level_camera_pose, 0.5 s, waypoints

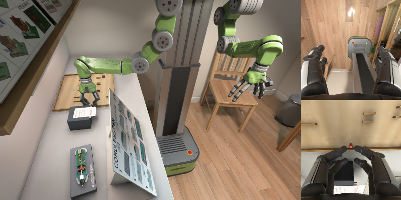R -333 695 794, 3 99 -14, 98 0 22, 16, tips 19 -16 147, 18 16 147, -18 16 147, -18 -16 147. L 503 495 672, 0 100 0, -98 0 -22, 126, tips 18 74 147, 18 -74 147, -18 -74 147, -18 74 147. Base. Camera 734, 3 63 78, 100 -5 0
R417674449503599486598500522016t500500500i500500500m500500500r500500500 L626624418500600500402500478126t500500500i500500500m500500500r500500500 B500500500

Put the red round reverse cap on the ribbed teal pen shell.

R417677448503599486598501522016
